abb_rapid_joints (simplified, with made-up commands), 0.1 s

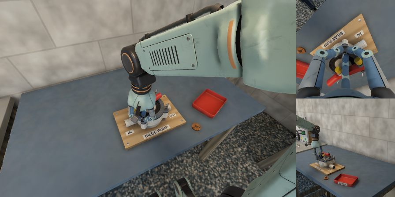R joints -13 -8 117 -3 60 -12, 333 76 124, 0 0 -100, 90 44 0, 11, tips 0 -15 146, 10 6 146, -12 7 146. Torso joints 156. Base. Camera 54 178 546, 62 -28 -73, -41 -91 0
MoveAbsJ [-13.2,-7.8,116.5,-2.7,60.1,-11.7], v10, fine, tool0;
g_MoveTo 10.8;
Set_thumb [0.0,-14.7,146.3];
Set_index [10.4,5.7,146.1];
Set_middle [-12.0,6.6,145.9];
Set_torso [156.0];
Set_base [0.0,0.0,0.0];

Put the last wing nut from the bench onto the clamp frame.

MoveAbsJ [-13.1,-7.5,116.7,-2.7,59.6,-6.3], v20, fine, tool0;
g_MoveTo 0.0;
Set_thumb [0.0,-10.7,144.3];
Set_index [10.0,3.5,145.6];
Set_middle [-10.9,3.4,144.8];
